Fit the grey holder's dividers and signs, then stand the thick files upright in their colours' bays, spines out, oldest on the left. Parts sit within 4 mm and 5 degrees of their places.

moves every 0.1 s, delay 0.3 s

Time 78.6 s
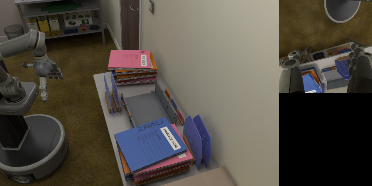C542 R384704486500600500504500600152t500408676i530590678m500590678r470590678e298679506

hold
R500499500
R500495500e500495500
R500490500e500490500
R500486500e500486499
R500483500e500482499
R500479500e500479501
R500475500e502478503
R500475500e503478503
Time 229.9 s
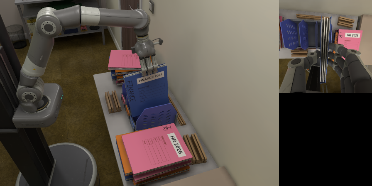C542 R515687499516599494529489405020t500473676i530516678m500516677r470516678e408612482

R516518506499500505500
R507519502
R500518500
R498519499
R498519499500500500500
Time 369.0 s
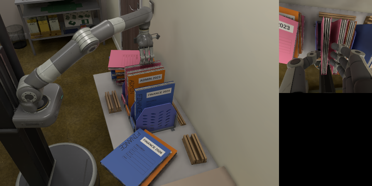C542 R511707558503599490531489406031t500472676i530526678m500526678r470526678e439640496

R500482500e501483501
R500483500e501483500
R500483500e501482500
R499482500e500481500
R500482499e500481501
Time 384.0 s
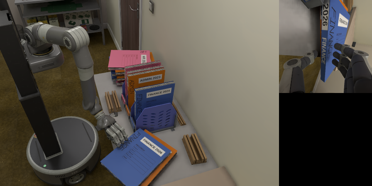C542 R474777450560558445543419461049t500463676i530535678m500535679r470535679e427638496

hold
R507505495
R514510490
R515507488
R512502489
R507499493
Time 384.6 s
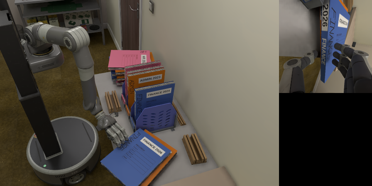C542 R476778449560558445543419460049t500463676i530535678m500535679r470535679e428639496

hold
hold
Rt500504500i500496500m500495500r500495500
Rt500512500i500488500m500487500r500487500
Rt500512500i500488500m500487500r500487500
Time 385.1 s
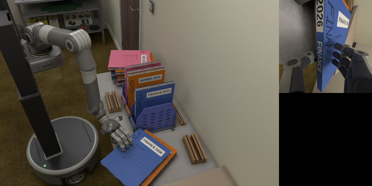C542 R481780445560558445543419460049t500463676i530535678m500535679r470535679e429642496

Rt500499500i500488500m500488500r500488500
Rt500504498i500500499m500498498r500497498
Rt500511496i500499498m500496497r500496497
Rt500519495i500498498m500495497r500495497
Rt500518495i500495499m500493498r500493498
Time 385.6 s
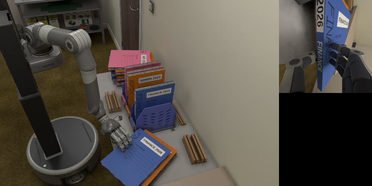C542 R481779445560558445543419461036t500465677i530525679m500525680r470525680e429642496

Ri500495499m500492498r500492498
Rt500515496
R500499500501500501500
hold
hold
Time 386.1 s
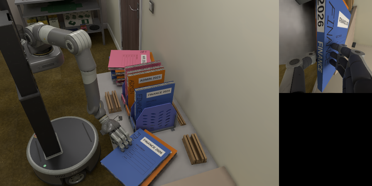C542 R481780445560558445542418461033t500469676i530526678m500526678r470526678e429643496

R500484500503500503500
R502468499506500506500
R504454497508500508500
R505445495509500510500r500492498
R507442493510500511500t500514496i500494499m500492498r500491498
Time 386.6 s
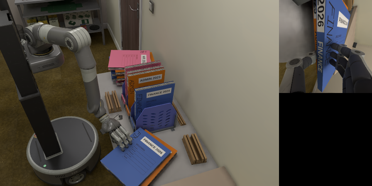C542 R482776444559561446545421459032t500470676i530525678m500525678r470525678e428639497

R508444492510500511500i500494499m500492498r500491498
R511447490510500511500t500513496i500494499m500492498
R513450487510500511500
R514454486510500510500t500513496
R515457485510501510500t500513496i500494498m500493498r500493498
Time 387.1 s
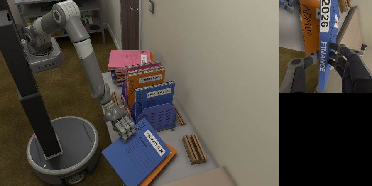C542 R486748441546578458558438447023t500474675i530521677m500521677r470521678e419611506

R515461486510500511500
R512466489509499512500t500513496i500494498m500492498r500493498
R502467496507497512500i500493498
R486460507503493512500r500492497
R473457517499490513500
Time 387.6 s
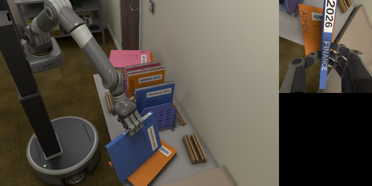C542 R494726433528593474569462438020t500476675i530521678m500520678r470519678e412605504

R466462526498489512500
R464469532498489512500t500515495m500492497r500492497
R465474536499490511500
R469476540500490509500
R472478544500489508500
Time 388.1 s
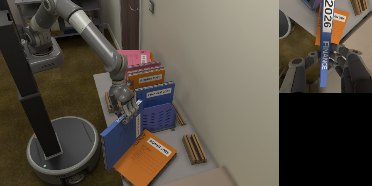C542 R482708440508598480585482450020t500475676i530519678m500519678r470519678e409598509

R474480547500489508500
R477482549500489507500
R481484551501489505500
R483485552501489504500
R485486553501488503500
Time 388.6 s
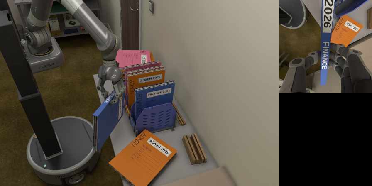C542 R466698463498598479595495469020t500475676i530519677m500519678r470519678e398583525

R486486554501488503500
R486487553501489503500
R486488553502489502500
R486488553502489502500
R487488554502489502500
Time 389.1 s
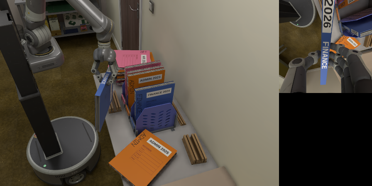C542 R458691491498598480600501491020t500475676i530519677m500519678r470519678e384573540

R487489553503488502500
R486490552503488502500
R486490552503488501500
R487491553504487501500
R488492554505486501500
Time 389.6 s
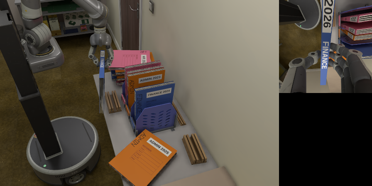C542 R450687521500599484599503514020t500475676i530519677m500519678r470519678e369569551

R490492553505486501500
R492493553506485500500
R495494553507484499500
R498495552507483499500
R502496551507482499500
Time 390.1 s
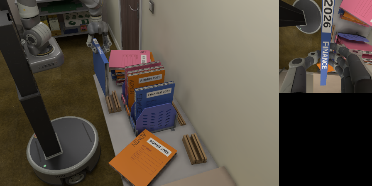C542 R444683550502600492592501540020t500475676i530519677m500519678r470518678e356568557

R505496551507482498500
R508496550507483497500
R512497549507483497500t500516494i500495499m500493498
R517497548507483496500
R520498547507483496500
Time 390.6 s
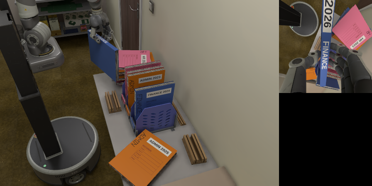C542 R444683579506600505573492567020t500475676i530519678m500519678r470518678e354568558

R523498547507483496500
R527498546507483495500
R529499545506484495500e540507500
R531499543506485496500e543509500
R532499541506486497500e544513502
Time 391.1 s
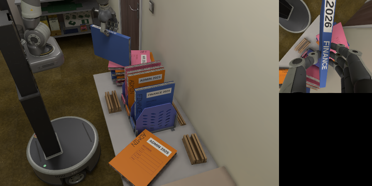C542 R455683606508598519547480586020t500476676i530520678m500519679r470519678e367568559

R530499539505487497500e542515504
R527499533504489498500e536515505
R521498527503491499500
R515498519503494499500
R509498512503497499500
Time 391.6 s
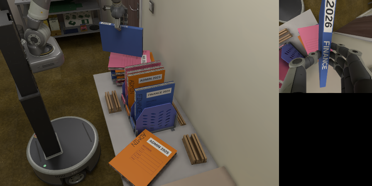C542 R471684629506596528520471594020t500476676i530520679m500519679r470519678e390574560

R504497506502499499500
hold
Ri500493497m500491497
hold
hold
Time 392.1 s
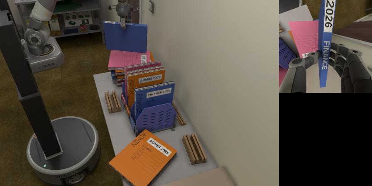C542 R477685637504595531512469594020t500476676i530520679m500520679r470519678e401579563

R499501491506500499500
R497508482511499498500
R496513472515499498500e495496477
R495516468517499498500e496498476
R495519468518499497500e501502473
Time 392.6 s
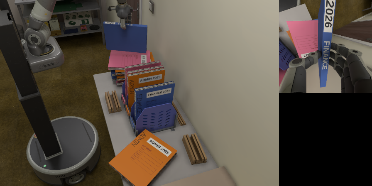C542 R477687635505593536512463592020t500476676i530520678m500519679r470519678e400579561

R495519468518500497500e506506470
R496521466516500497500e512511464
R497527464514500498500e519518457
R497536465511500499500t500512496m500489496
R497544468507501500500t500511496i500493498m500491497
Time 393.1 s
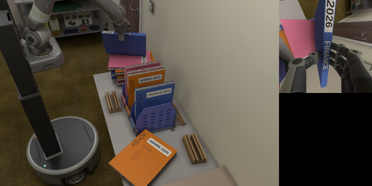C542 R474697619508578562508437577020t500477675i530521679m500521679r470520679e400579547

R497550475505500501500t500510497i500495499m500493498r500493499
R498557484503500502500t500509497m500495499r500495499
R497559492503499502500t500505499i500499500m500499500r500499500
R496554491504499501500t500503499i500503501m500503502r500503501
R495549490504500501500t500503498i500505501m500505502r500506502
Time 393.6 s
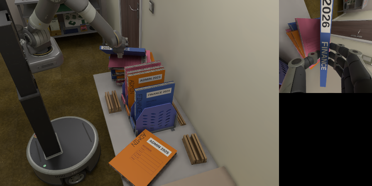C542 R473716598511566574507425566020t500474676i530518677m500517677r470517677e409590524

R495545493503500501500t500503498i500506501m500506502r500506502e516549469
R497536497502500501500t500502498i500506500m500506501r500506501e508544470
R497525499502500501500i500506500m500509500r500507500e503536476
R497513500501500500500t500497497i500512500m500519500r500515500e501520488
R498504500500500500500t500496498i500511501m500518501
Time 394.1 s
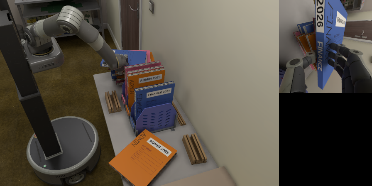C542 R472744593510560579507420560030t500466678i530522677m500519677r470520677e422618503

Rt500495499
Rt500498500m500502501
R500500500m500497500
Rr500500501
hold
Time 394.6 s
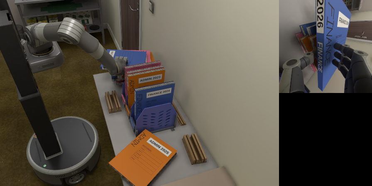C542 R472748593510558581507419558054t500462675i530534678m500539678r470536678e423628496

hold
R498498487
R496496477499501501500
R495490480494504504500
R496484492489507507500
R496479502487509509500
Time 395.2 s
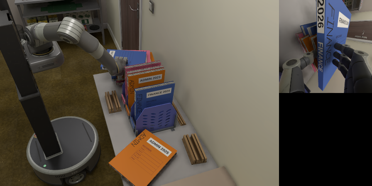C542 R471748591510559580507419558051t500462675i530535678m500536678r470536678e422627496

R496476506487509509500
R496476508487509509500
R496478512487510508500
R494479515487511507500
R493479516488511507500
